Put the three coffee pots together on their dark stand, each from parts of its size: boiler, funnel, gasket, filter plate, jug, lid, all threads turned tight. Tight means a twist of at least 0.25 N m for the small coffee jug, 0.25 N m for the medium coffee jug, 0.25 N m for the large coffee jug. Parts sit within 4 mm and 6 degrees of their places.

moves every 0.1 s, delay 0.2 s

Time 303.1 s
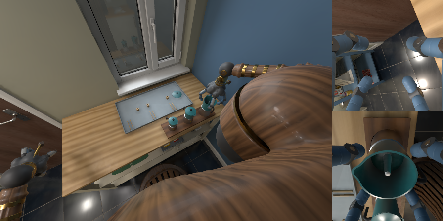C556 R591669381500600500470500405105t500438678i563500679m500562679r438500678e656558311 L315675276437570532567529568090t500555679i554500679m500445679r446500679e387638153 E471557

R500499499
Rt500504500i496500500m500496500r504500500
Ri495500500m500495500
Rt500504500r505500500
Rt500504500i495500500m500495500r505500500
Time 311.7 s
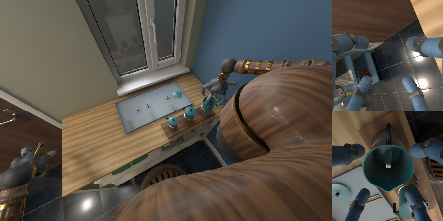C556 R591662381500600500436500423104t500438678i562500679m500562679r438500678e656555309 L315675276437570532567529568090t500555679i554500679m500445679r446500679e387638153 E471557

R500516499500490500500
R500514499e498506505
R500509499
R500502499
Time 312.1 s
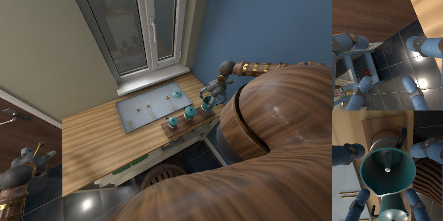C556 R591667381500600499461499408104t500438678i562500679m500562679r438500678e656557311 L315675276437570532567529568090t500555679i554500679m500445679r446500679e387639153 E471557

hold
hold
hold
Rt500504500i495500500m500495500r504500500
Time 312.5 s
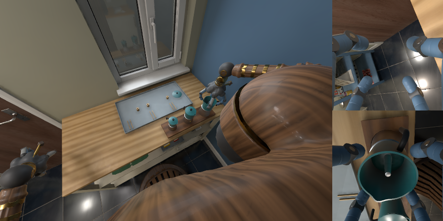C556 R591669381500600500461500408104t500438678i562500679m500562679r438500678e656557311 L315675276437570532567529568090t500555679i554500679m500445679r446500679e387638153 E471557

hold
Rt500504500r504500500
Rt500504500i495500500m500495500r504500500
Ri495500500r504500500
Rt500504500i500501500m500501500r504500500
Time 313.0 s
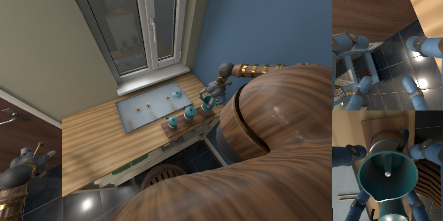C556 R591669381500600500461500408095t500443678i557500679m500557679r442500678e656557311 L315675276437570532567529568090t500555679i554500679m500445679r446500679e387638153 E471557

Rt500500501i498500500m500498500r501500500
Rt500507499i487500497m500487497r511500498
Rt500514496i476500493m500476493r521500494
Rt500519494i471500491m500472491r527500492
R500500499
R500501499
R500502499500507500500t500517495m501473492
R500502499500519500500
R500503499500532500500
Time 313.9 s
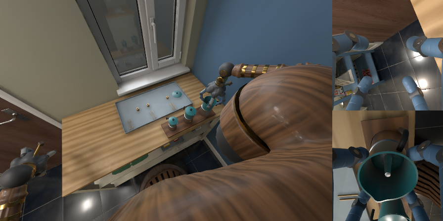C556 R591669382500600500459500409090t500446678i555500678m500555678r446500678e656558311 L315675276437570532567529568090t500555679i554500679m500445679r446500679e387638154 E471557

R500503499500541500500
R500503499500546500500e501511498
R500504499500548500500
R500504498500548500500
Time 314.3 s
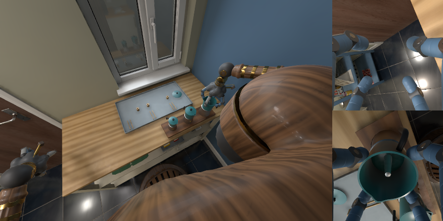C556 R591669382500600500425500434090t500446678i555499678m501555678r446500678e656561310 L315675276437570532567529568090t500555679i554500679m500445679r446500679e387638154 E471557

R500503498500548500500
R500504499500547500500e500513498
R500504499500547500500e500512498
R500504499500548500500i473502491m499474492e500515497
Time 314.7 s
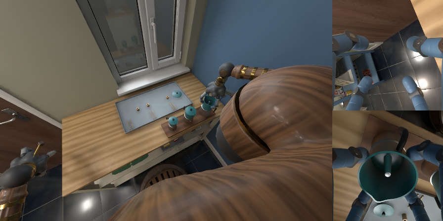C556 R591669382500600500400500510089t500446678i555499678m501555678r446500678e657567308 L315675276437571532567529568090t500555679i554500679m500445679r446500679e387638154 E471557

R500504499500548500500e501516495
R500504499500547500500
R500503499500547500500
R500503499500548500500
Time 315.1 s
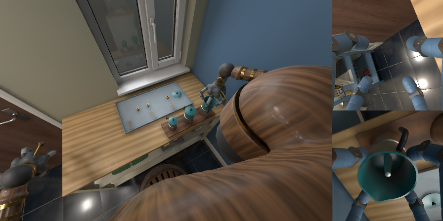C556 R591669382500600500426500567089t500446678i555499678m500555678r446500678e657572307 L315675276437570532567529568090t500555679i554500679m500445679r446500679e387638154 E471557

R500504499500548500500e499517496
R500503499500548500500e499516496
R500503499500547500500
R500504499500547500500e498519495
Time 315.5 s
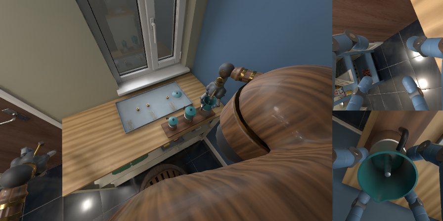C556 R591669382500600500498500600089t500445678i555499678m500554678r446500678e657581304 L315675276437570532567529568090t500555679i554500679m500445679r446500679e387639154 E471557

R500504499500548500500e497518496
R500503499500548500500e498517495
R500503499500547500500e499510497
R500503499500547500500e499504500
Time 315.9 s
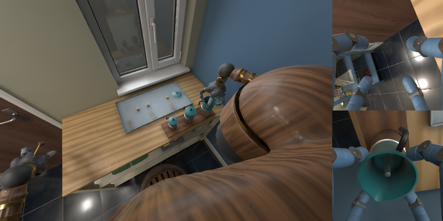C556 R591669382500600500565500576089t500446678i555500678m500555678r446500678e656588302 L315675276437571532567529568090t500555679i554500679m500445679r446500679e387639154 E471557

R500504499500548500500e500502499
R500503499500548500500e500502499
R500503499500547500500e500501500
R500504499500544500500e500501500
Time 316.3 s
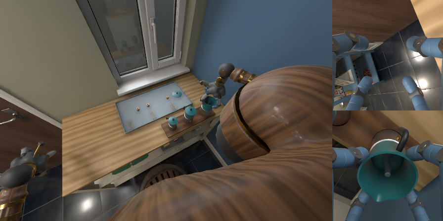C556 R591669382500600500599500514089t500446678i555500678m500555678r446500678e656589302 L315675276437570532567529568090t500555679i554500679m500445679r446500679e387638154 E471557

R500503499500537500500e500501500
R500503499500525500500
R500503499500512500500e500502499
hold
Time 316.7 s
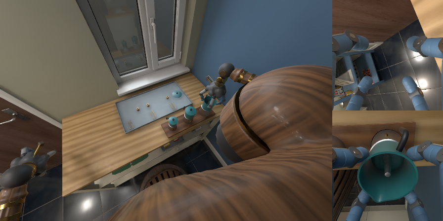C556 R591669382500600500591500459089t500446678i555500678m500555678r446500678e656588302 L315675276437570532567529568090t500555679i554500679m500445679r446500679e387638154 E471557

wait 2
R500502499t500510498i485501497m500485497r514500497
R500501499t500501500i498500500m500498500r502500500
R500500499t500499500i501500500m500501500r499500500
R500500499t500499500i501500500m500501500r499500500
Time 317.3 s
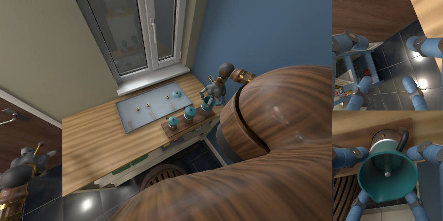C556 R591669382500600500587500450091t500445678i555500678m500555678r445500678e656588302 L315675276437570532567529568090t500555679i554500679m500445679r446500679e387638154 E471557

Rt500498500i501500500m500501500r499500500
R500498499t500498500i502500500m500502500r498500500
R500491498t500494500i505500500m500505500r495500500
R500483498501499500500t500495500i505500500r495500500
R500482499500494500500e503486502
R500486499500488500500e502485504
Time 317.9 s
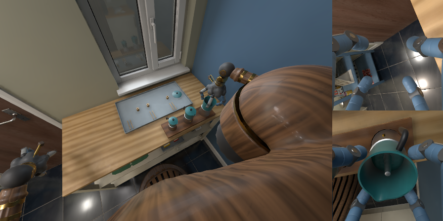C556 R591668381500600500587500450098t500441679i558500679m499559678r441500679e656588301 L315675276437570532567529568090t500555679i554500679m500445679r446500679e387638153 E471557

R500492499500480500500e501489503
R500497499500472500500e501489503
R500499499500463500500
R500500499500456500500
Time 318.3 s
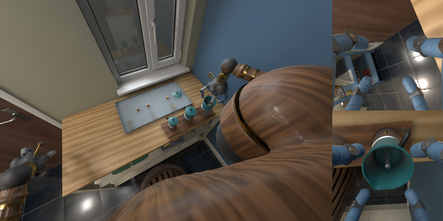C556 R591662381500600500594500467104t500438678i562500678m499562678r438500679e657582302 L315675276437570532567529568090t500555679i554500679m500445679r446500679e387638154 E471557

R500500499500453500500e501486504
R500499498500452500500
R500498499500452500500
R500499499500453500500e500487504
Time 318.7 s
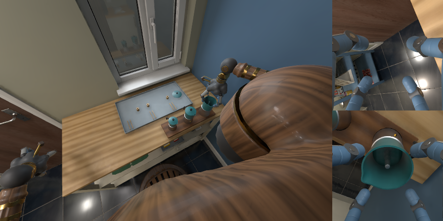C556 R591662381500600500592500539104t500438678i562500678m500562678r438500679e658575304 L315675276437570532567529568090t500555679i554500679m500445679r446500679e387638153 E471557

R501500499500453500500
R501499498499453500500
R500499499499454500500e500488504
R500499499500454500500
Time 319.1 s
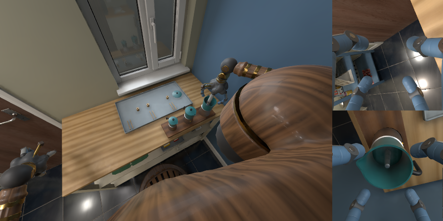C556 R591662381500600500550500587104t500438678i562500678m500562678r438500679e658571305 L315675276437570532567529568090t500555679i554500679m500445679r446500679e387638153 E471557

R500499499500454500500e499489504
R499499499500455501500
R500499499500455500500e499489504
R500500498500454500500
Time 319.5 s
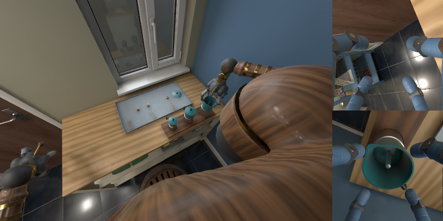C556 R591662381500600500480500598104t500438678i562500678m500562678r438500679e658566306 L315675276437570532567529568090t500555679i554500679m500445679r446500679e387638153 E471557

R500499499500454500500
R500499499500455500500e500490502
R500499499500455500500
R500499499500454500500
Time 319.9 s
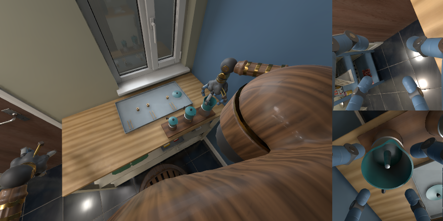C556 R591662381500600500421500562104t500438678i562500678m500562678r438500679e657562307 L315675276437570532567529568090t500555679i554500679m500445679r446500679e387638153 E471557

R500499498500454500500e500491501
R500499498500454500500
R500499499500454500500e498492504
R500499499501455500500
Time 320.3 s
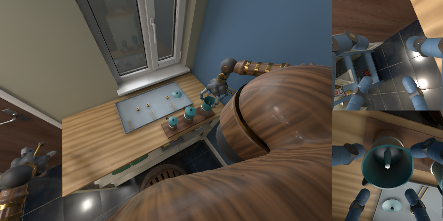C556 R591662381500600500400500496104t500438678i562500678m500562678r438500679e657558308 L315675276437570532567529568090t500555679i554500679m500445679r446500679e387638153 E471557

R500499499501455500500
R500499499500454500500e498491504
R500499499500454500500
R500499499500454500500
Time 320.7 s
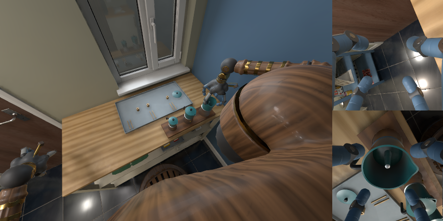C556 R591662381500600500433500425104t500438678i562500678m500562678r438500679e656554310 L315675276437570532567529568090t500555679i554500679m500445679r446500679e387638153 E471557

R500499499500455500500
R500499499500460500500e499493502
R500499498500467500500
R500505498500475500500
